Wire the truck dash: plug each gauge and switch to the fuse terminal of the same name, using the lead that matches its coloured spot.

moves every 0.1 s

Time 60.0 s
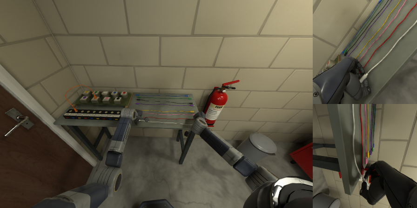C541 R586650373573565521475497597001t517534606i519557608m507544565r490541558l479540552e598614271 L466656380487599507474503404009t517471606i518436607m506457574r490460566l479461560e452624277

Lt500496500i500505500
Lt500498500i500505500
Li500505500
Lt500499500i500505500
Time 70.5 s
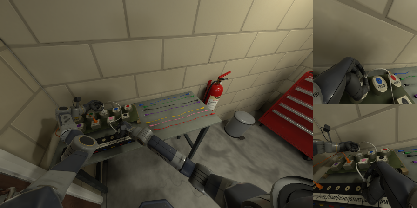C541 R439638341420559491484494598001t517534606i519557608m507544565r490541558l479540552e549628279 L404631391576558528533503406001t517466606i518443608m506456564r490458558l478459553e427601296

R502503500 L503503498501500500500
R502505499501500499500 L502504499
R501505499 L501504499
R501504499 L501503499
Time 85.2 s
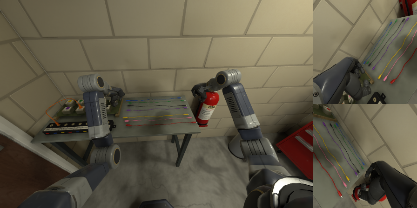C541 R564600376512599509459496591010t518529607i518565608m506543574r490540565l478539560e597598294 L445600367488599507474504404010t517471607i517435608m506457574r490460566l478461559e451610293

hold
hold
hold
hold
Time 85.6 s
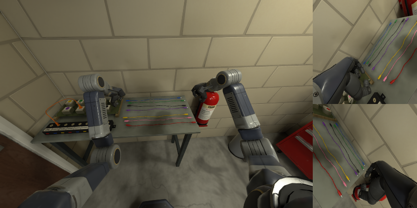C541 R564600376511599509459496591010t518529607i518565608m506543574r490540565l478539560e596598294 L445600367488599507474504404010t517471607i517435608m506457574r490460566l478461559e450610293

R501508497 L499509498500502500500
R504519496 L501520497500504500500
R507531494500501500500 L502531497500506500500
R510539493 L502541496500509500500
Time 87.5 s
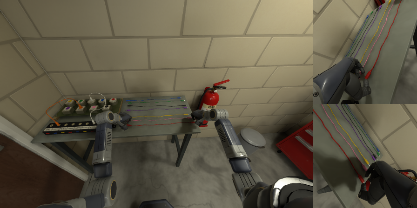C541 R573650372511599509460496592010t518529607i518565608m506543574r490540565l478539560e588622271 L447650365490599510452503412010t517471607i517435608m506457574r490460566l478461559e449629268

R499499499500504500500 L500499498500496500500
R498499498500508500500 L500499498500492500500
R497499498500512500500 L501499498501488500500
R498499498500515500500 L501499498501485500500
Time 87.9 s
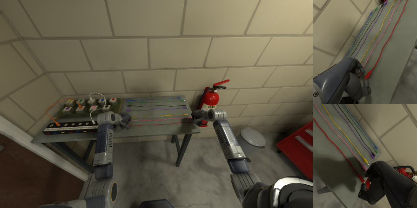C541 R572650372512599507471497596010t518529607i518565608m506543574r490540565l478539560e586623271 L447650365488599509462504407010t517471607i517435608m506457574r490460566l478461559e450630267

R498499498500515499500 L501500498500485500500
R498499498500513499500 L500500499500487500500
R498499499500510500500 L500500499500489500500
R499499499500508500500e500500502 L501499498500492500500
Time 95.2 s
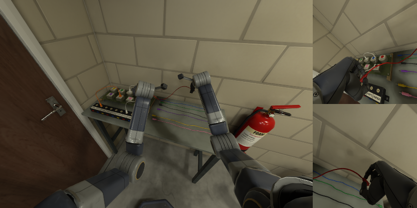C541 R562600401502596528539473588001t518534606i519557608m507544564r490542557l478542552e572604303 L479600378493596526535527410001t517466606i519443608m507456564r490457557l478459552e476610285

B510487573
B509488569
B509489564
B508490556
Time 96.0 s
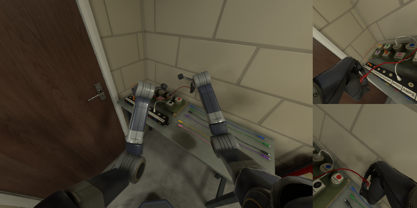C542 R562600401502596528539473588001t518534606i519557608m507544564r490542557l478542552e572604302 L479600378493596526535527410001t517466606i519443608m507455564r490457557l478459552e476610284

Rt500503499i500496497r500501500
hold
hold
hold
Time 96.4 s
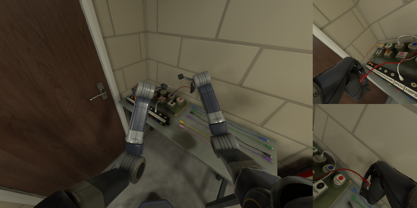C541 R562600401502596529539473588001t518534606i519557607m507544564r490543557l478542552e572604303 L479600378492596526535527410001t517466606i519443608m507455564r490457557l478459552e476610285

hold
hold
R498500503502501504500 L503501500502499495500
R497502507505502510500 L508503501504497490500
R496505511508503515500 L513506502506495485500
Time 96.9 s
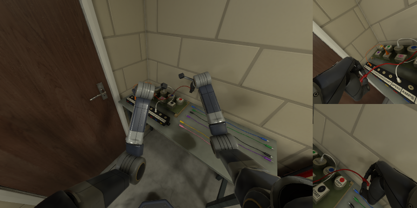C541 R561601403496595532542473586001t518534606i519557607m507544564r490543557l478542552e571605302 L481601379499596528539527412001t517466606i519443608m507455564r490457557l478459552e477611284

R495506515510505519500 L517509503509493481500
R493508519511506523500 L521511504511492476500
R492510522513506527500 L523512505511491473500
R492510523514507528500 L525513505512491472500
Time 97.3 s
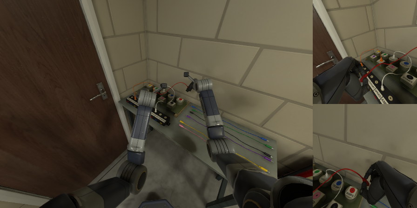C541 R557604413468582548558477578001t518534606i519557607m507544564r490543557l478542552e568610300 L491605382527586544558522421001t517466606i519443608m507456564r490457557l478459552e478616277

R492511523514507528500 L526514505512491472500
R491511523514507527500 L526517505512491472500
R491514522514507526500 L525521505512491473500
R492525518512506522500 L517535503508494481500t501497499
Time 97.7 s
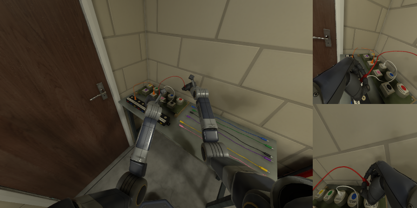C541 R553608424445551566573490568001t518534606i519557607m507544564r490543557l478542552e562613298 L504612385550559563574508433001t517466606i519443608m507456564r490457557l478459552e478622268

R494538512508504516500 L507547501504497491500
R497540506504502508500 L502547500502498496500
R499537501502501502500 L500539499
R499529498 L499529498500500500500
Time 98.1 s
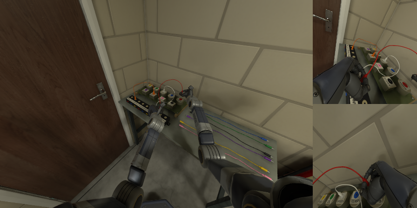C542 R552623428441537572576497564001t518534606i519557607m507544564r490543557l478542552e560616296 L507630386553552567577504436001t518466606i519444608m507456564r490457557l478459552e475626263

R500521498 L498521498
R500510498 L498510499
hold
L499499499
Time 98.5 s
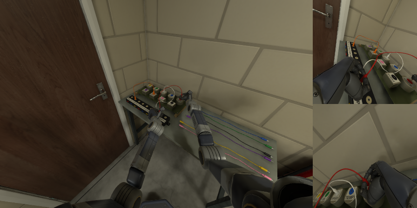C541 R552631428441537572577496564001t518534606i519557607m507544564r490543557l478542552e560616296 L506638386553553567577504436001t518466606i519444608m507456564r490457557l478459552e473627262

hold
hold
hold
hold
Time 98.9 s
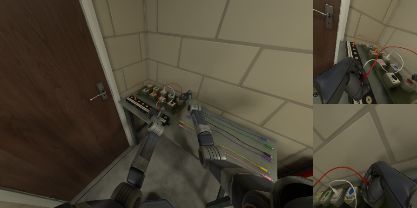C541 R552631428441537572577496564001t518534606i519557607m507544564r490543557l478542552e560616296 L506638386553553567577504436001t518466606i519444608m507456564r490457557l478459552e474627262

R498498499
hold
hold
hold
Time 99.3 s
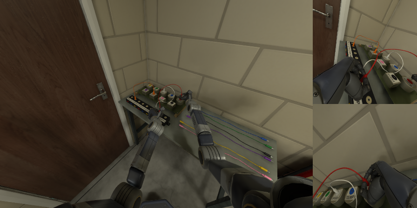C541 R552631428441537572577496564001t518534606i519557607m507544564r490543557l478542552e560616296 L506638386553553567577504436001t518466606i519444608m507456564r490457557l478459552e474627262

hold
R499501499 L499501499
R499503499 L500502500500500501500
R499504499 L502503503
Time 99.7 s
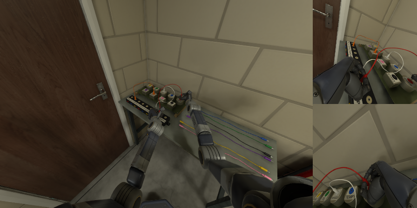C541 R552632428441537572577496564001t518534606i519557607m507544564r490543557l478542552e560616296 L507638386552553567577504436001t518466606i519444608m507456564r490457557l478459552e474627262

R500504499 L504502505
R500503498 L505500506
R499502498 L506499506
R499502498 L504499504
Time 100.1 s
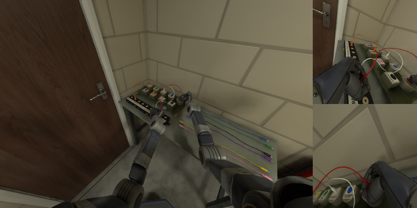C541 R552634428441537572577496564001t518534606i519557607m507544564r490543557l478542552e560616296 L509639389552553566577505436001t518466606i519444608m507456564r490457557l478459552e475625265

L502499502
R499500499 L500500501
R498500499 L499500500
L499501499
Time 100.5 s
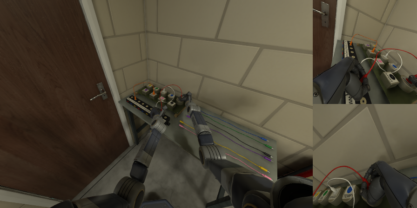C541 R552634428441537572577496564001t518534606i519557607m507544564r490543557l478542552e560616296 L510639390552553567577505436001t518466606i519444608m507456564r490457557l478459552e476624266

L499501499
L499502499
L499502499
L498502497
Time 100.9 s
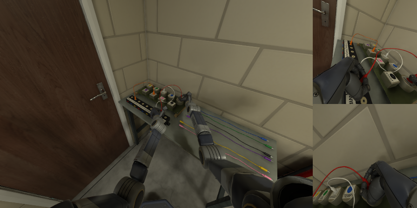C541 R552634428441537572577496564001t518534606i519557607m507544564r490543557l478542552e560616296 L510640390552553566577505436001t518466606i519444608m507456564r490457557l478459552e476624266

L497501496
L496501495
L496500496
L497500497t500498500i501505497
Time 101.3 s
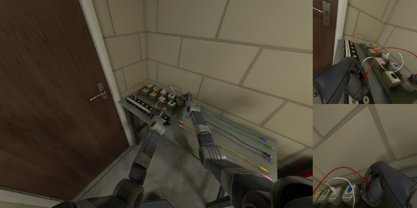C541 R552634428441537572577496564001t518534606i519557607m507544564r490543557l478542552e560616296 L509641389552553567577505436002t518466606i519443608m507456564r490457557l478459552e475625265

hold
hold
hold
Lt499496498
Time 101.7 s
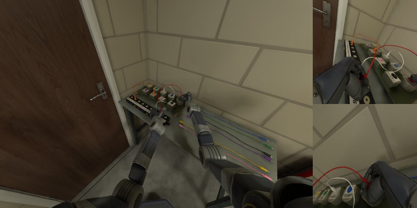C541 R552634428441537572577496564001t518534606i519557607m507544564r490543557l478542552e560616296 L508641389552553567577505436002t518467607i519444607m507456564r490457557l478459552e475625265

hold
hold
R499500499t500507497i501493497m500500501 L500501499t500493497i501507496m500500501r500501501l501500501
R499501499t500512494i502489494l500499500 L500502499t501488494i503511493
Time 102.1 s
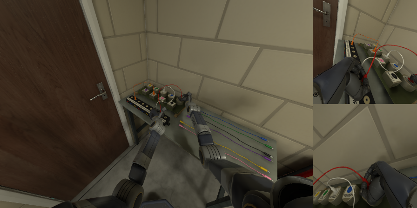C541 R552634428441537572577496564001t518534606i519557607m507544564r490543557l478542552e560616296 L509641389552553567577505436002t518466607i519444607m507456564r490457557l478459552e475625265

R499502499t501514493i503487493m500501500 L499502499t501486493i503513492m500499500r500500499l501500500
R499503499m500501499r499500499l500500499 L499503499m500500499l500500499
R500504498499500500500m500501498 L499504499m500500498
R500504498i503487492 L499504499t501486493r500499499
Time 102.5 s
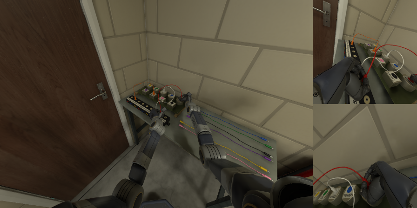C541 R552635429441537572577496564001t518535606i518557607m507545564r490542557l478541551e561615297 L509641389552553567577505436002t518466607i519444607m507455564r490458557l478459552e475625265

R499505499r500501499 L499505499i503514492
R499506499
L500505499
hold
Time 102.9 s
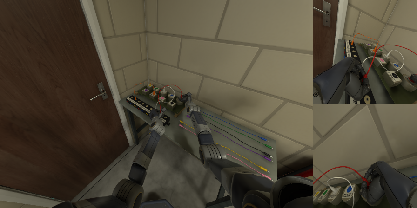C541 R552635429441537572577496564001t519535606i519557608m507545563r490543556l478542551e561615297 L508642389552553567577505436002t518466607i519444607m507455563r490457556l478459551e475625265

hold
L500503499
hold
hold
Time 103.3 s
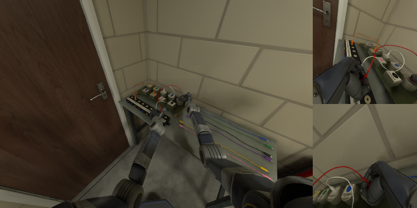C541 R552636429441537572577496564001t519536606i519557608m507545563r490543556l478542551e561615297 L508642389552553567577505436002t518466607i519444608m507455563r490457556l478459551e475625265

hold
hold
hold
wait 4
R499500499t500509496i502490495 L500501499t500489495i502510495
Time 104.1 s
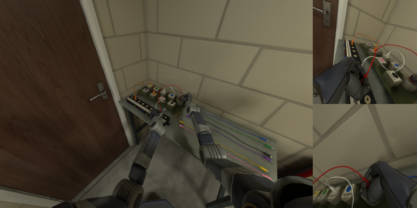C541 R552636429441537572577496564001t519536606i519557608m507545563r490543556l478542551e561615297 L508642389552553567577505436002t518466607i519444608m507455563r490457556l478459551e475625265

R498498499t500503499i501497499 L499499499500500500500t500497499i501503499
R498495499496500497500t500499500i500501500 L499495500497500501500t500501500i500499500
R499491499491500494500t500497500i499502500e492496506 L500490499494500502500t500503500i499498500
R499489499489500493500t500496500i499503499e495492508 L500486499493500502500t500504501i499496499
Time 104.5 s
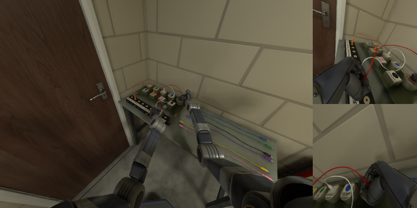C542 R551634428444547568576498565003t518533606i518559608m507545563r490543556l478542551e558615297 L508640389551559563577502436004t518468607i518443608m507455563r490457556l478459551e476624265

R500488499489500493500 L501487498493500502500t500503500
R500490498489500493500t500499500i500503500m500499502r500499502l500500501 L500492499496500501500t500500499i500496500m500501505r500502503l500501502
R500491499490501493500m500498506r500498503 L500498499m500502507r500501503l500502506
R499494499494500495500m500498507r500498507l501498505 Lm500502508r500502507
